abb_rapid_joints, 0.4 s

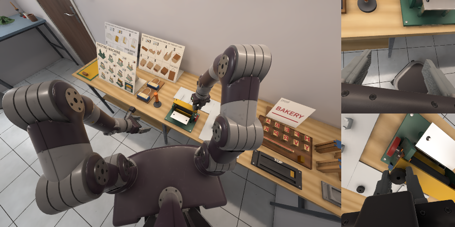R joints 9 11 27 110 0 32 166, 384 -238 143, -1 0 -100, -9 100 0, 29. L joints 10 -9 52 127 105 35 15, 326 110 131, 36 -50 -79, -80 -60 1, 94. Torso joints 706. Base. Camera 8 -10 758, 50 -7 -86, -15 -99 0
T_ROB_R: MoveAbsJ [8.7,11.4,27.2,109.9,0.3,31.9,166.1], vmax, fine, tool0;
T_ROB_R: g_MoveTo 29.0;
T_ROB_L: MoveAbsJ [9.9,-8.7,52.4,127.4,105.0,34.8,14.9], vmax, fine, tool0;
T_ROB_L: g_MoveTo 94.0;
Set_torso [706.4];
Set_base [0.0,0.0,0.0];

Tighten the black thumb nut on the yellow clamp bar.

T_ROB_R: MoveAbsJ [8.5,11.4,27.2,109.8,0.0,32.1,143.6], vmax, fine, tool0;
T_ROB_R: g_MoveTo 44.0;
Set_base [0.0,0.1,0.0];
